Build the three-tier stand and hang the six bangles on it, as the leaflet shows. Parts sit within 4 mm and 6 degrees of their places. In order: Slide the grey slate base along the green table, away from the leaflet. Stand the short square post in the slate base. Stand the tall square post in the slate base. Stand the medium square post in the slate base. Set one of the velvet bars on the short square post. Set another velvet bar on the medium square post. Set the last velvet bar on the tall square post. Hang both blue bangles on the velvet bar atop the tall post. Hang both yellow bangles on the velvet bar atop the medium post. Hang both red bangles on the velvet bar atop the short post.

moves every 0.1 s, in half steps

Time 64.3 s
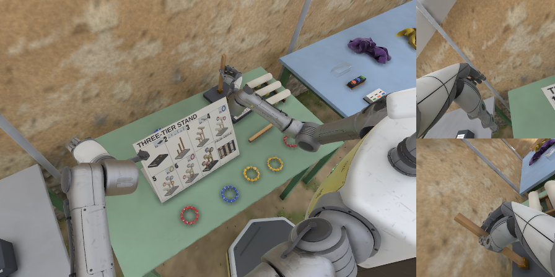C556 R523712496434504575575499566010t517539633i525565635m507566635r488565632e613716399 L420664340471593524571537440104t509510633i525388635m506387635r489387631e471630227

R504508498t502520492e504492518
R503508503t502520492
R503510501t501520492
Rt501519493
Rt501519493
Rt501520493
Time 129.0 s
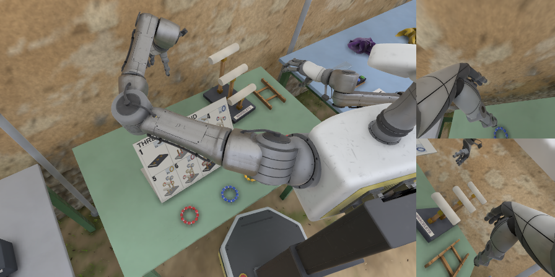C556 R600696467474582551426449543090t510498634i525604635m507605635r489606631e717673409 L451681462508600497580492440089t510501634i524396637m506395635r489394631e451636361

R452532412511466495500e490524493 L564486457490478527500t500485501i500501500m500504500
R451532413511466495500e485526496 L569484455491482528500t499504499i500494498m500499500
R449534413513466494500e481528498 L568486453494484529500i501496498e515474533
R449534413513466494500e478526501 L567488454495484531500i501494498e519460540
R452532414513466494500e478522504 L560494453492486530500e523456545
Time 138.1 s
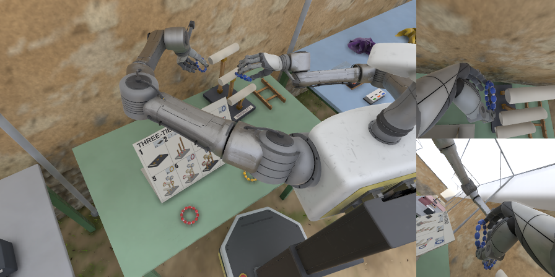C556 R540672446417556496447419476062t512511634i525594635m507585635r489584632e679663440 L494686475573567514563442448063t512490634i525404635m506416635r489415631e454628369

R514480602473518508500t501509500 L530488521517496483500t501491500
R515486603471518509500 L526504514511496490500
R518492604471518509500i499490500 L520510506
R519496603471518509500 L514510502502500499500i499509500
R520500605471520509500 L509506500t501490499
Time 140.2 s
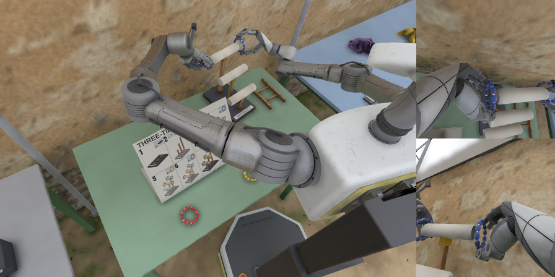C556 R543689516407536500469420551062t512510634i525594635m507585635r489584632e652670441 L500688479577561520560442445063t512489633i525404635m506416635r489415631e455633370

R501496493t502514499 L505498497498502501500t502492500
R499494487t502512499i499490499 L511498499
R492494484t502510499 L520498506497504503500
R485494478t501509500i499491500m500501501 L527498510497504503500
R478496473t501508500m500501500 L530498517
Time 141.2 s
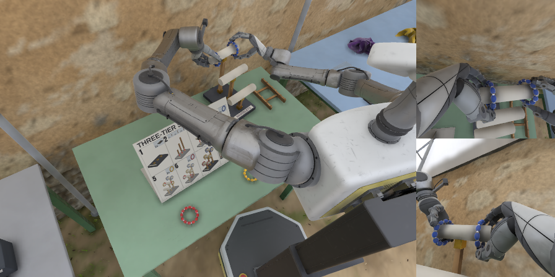C556 R534689508407536500469419551063t512510634i524594635m506585635r489584632e652675438 L510688486576562516559441445063t512489634i524404635m506416635r489415631e461633380

R495502489t502513499 L511500504
R498500492 L507500501
Rt502512499 L504500500
R503498497t501510500i499491500
Rt501508500m500501500
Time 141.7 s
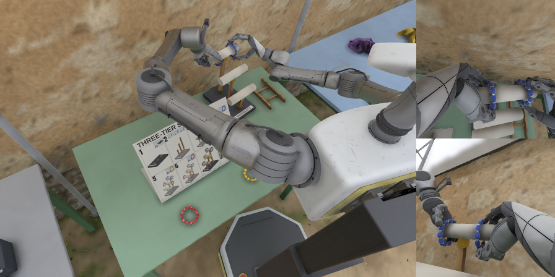C556 R533690507407536500469419550062t512511634i525595635m506584635r489584632e651676438 L511689487576562516559442445063t512489634i524404635m506416635r489415631e462634381

Rt501507500i499492500
hold
Rt502509500i499491500
Rt502510500i499490500 L501498497
Rm500499500
R502498495
L503498497
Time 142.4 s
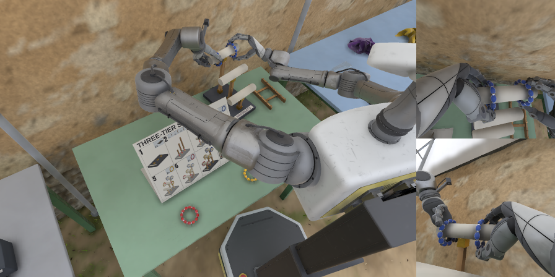C556 R533690506407536500469419550062t512511634i525595635m506584635r489584632e651676438 L511689487576562516559442445063t512490634i524404635m506416635r489415631e462634381

hold
hold
Rt501505500i500495500 Lt500496500i500504500
Rt500499500i500499500 Lt500501500i500500501
Ri500501500m500501500r500501500 Li500499500m500499500r500499500
Rt500499500
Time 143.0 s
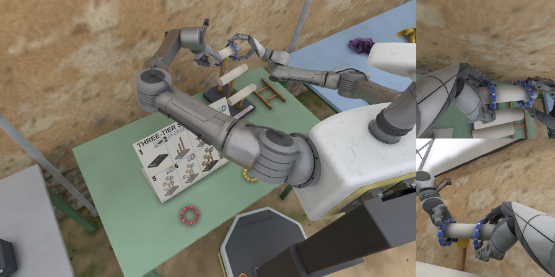C556 R533690506407536500469419550064t512510634i525595635m506585635r489585632e651676437 L511689487576562516559442445066t512491634i525403635m506415635r489415631e462634381

Rt500499500i500501500m500502500r500502500 Lt500501500i500499500m500498500r500498500
Rt500497500i500503500m500505500r500505500 Li500499500m500498500r500498500
Rt499494500i500507500m500510500r500510500 Lt499505500i500495500m500494500r500494500
Rt499492500i500509500m500514500r500515500 Lt499507500i500493500m500488500r500488500
Rt498490499i500510500m500514500r500515500 Lt499509500i500491500m500485501r500485500
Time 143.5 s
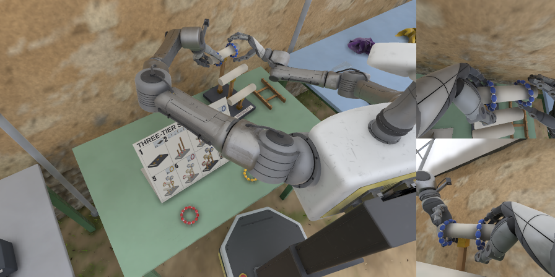C556 R533690506407536500469419550082t511503634i525604635m507598635r489598632e651676437 L511689487576562516559442445080t511497634i525396635m506405635r489405631e462634381

Ri500506500 Lt499507500i500493500m500487500r500487500
Ri500501500 Li500497500m500493500
Rt500499500i500498500m500502500 Li500501500
Ri500498500 Li500503500
Ri500498500 Li500503500
R505496497i500498500 L501494497i500502500
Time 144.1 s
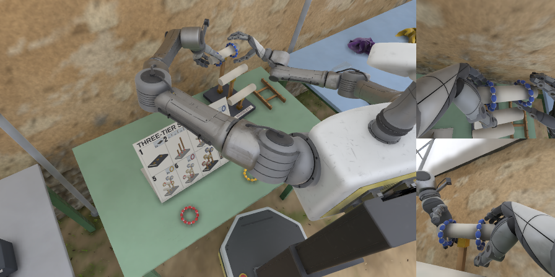C556 R533690506407536500469419550091t510497634i525605636m507605635r489605632e651676437 L511689487576562516559442445091t510502634i525394635m506396635r489395631e462634381

R510494498 L497492497
R521490497 L489486494
R531484496 L481478493
R540480492502500499500 L475466489
R549476486504498500500 L471456485497498499500
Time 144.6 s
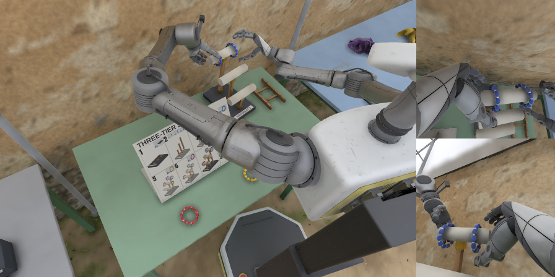C556 R540687506407536500468419550091t510497634i525605636m507605635r489605632e658676437 L505684486576562516560441445091t510502634i525395635m506396635r489395631e460632378

R553482471509492500500 L477448475494492496500
R550488455515488500500 L490444469489486494500
R541502441522484499500 L504444461485482492500
R531518435525480497500 L517450455482478489500
R523528432528478498500 L521458451478476486500
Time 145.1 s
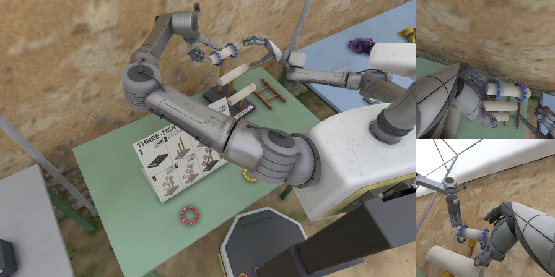C556 R551687493408539495462413530091t510497634i525605636m507605635r489605632e673674436 L505670476578559522562431463091t510502634i525395635m506396635r489395631e456623372

R519534432528478498500 L524466451478474486500e496466486
R519538432528478498500e509494500 L523474450478474486500e498472486
R520538433528478498500 L525478449476476487500
R519534432528478498500 L525482449476476487500
R519538432527478496500 L525490449478474486500
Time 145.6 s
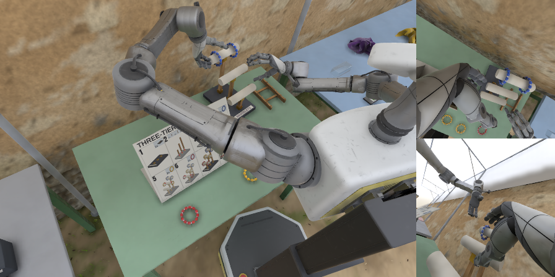C556 R556698475410542489458409499091t510497634i525605636m507605635r489605632e678674435 L511664464579554530558419493091t510502634i525395635m506396635r489395631e454615367

R520534433530478497500 L526492451478474486500
R521534431530476497500 L525494449478474486500
R521534431527476496500 L525494449478476486500
R521532431529478495500 L525498449478476486500
R522532428530478497500 L527502448476474487500
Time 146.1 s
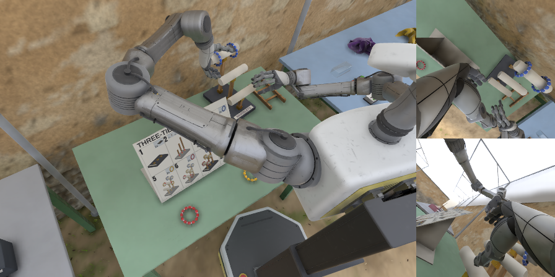C556 R562707457414549484458415467091t510497634i525605636m507605635r489605632e682673434 L517663451577550539545414523091t510502634i525395635m506396635r489395631e451613361

R522530428528478498500 L525504449476474487500
R523530430528478498500 L526506451478476486500
R523530430530478497500 L526510451478476486500
R522532428529478495500e507486506 L523514450478474486500e495498485
R523532430527478496500e505484506 L523514450478474486500
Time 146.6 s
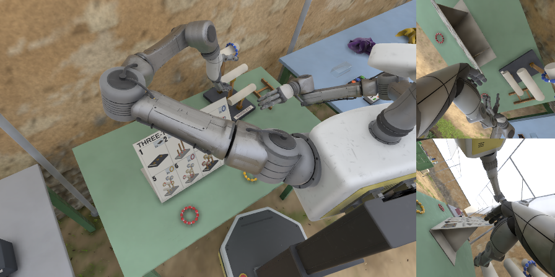C556 R568716438418555482465429439091t510497634i525605636m507605635r489605632e687671433 L523666438573549548524417549091t510502634i525395635m506396635r489395631e449612355

R523532430528476498500 L525516449478476486500
R522532428530476497500 L526520451478476486500
R520530429529478495500 L526522451479474488500
R523530430527478496500 L525524449479474488500
R523530430528478498500 L525528449480476485500
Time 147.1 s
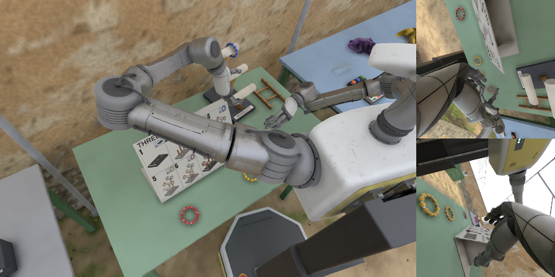C556 R573724422423561482477446419091t510497634i525605636m507605635r489605632e690668433 L529671427567551554503426567091t510502634i525395635m506396635r489395631e447613349

R522532428530478497500 L526530451480476485500
R523532430529478495500 L524532451478474486500
R523530430527480496500 L524536451478474486500
R523530430528480498500 L526538451478476486500
R523530430528478498500 L525540449478476486500
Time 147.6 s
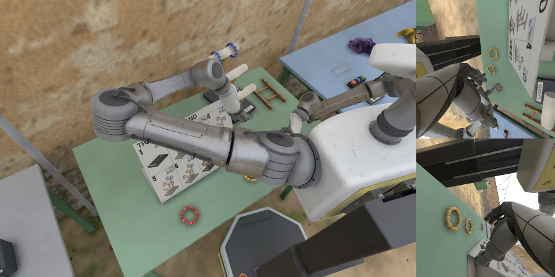C556 R580734401428567486494474404091t510497634i525605636m507605635r489605632e691666433 L536682413559554560473444578091t510502634i525395635m506396635r489395631e445618344

R523532434525480497500 L525542449478476486500
R519536441522482496500 L524546451478476486500
R514538454518486496500 L524548451481474487500
R510538469512490497500 L526552451481474487500e494524487
R507534481506494499500 L526554451478476486500
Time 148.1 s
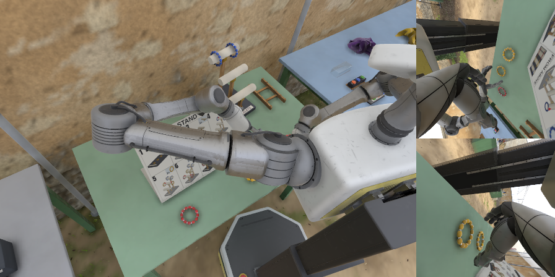C556 R583744389431571489507491401091t510497634i525605636m507605635r489605632e687666435 L542696400552559562448464577091t510502634i525395635m506396635r489395631e444624340

R506526493 L526556451478476486500
R504516498 L526560451478474486500
L524562451478474486500
L526566451478476486500
L526570451481476487500
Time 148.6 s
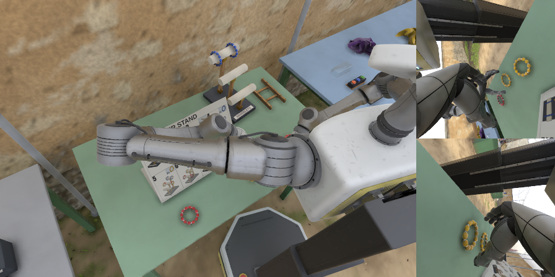C556 R584747389431571489507491401091t510497634i525605636m507605635r489605632e686669435 L548713388545565561427488567091t510502634i525395635m506396635r489395631e443637336

L524576451481476487500
L523582454481476487500
L522586457482478489500
L518586463484480490500
L513580472488484492500
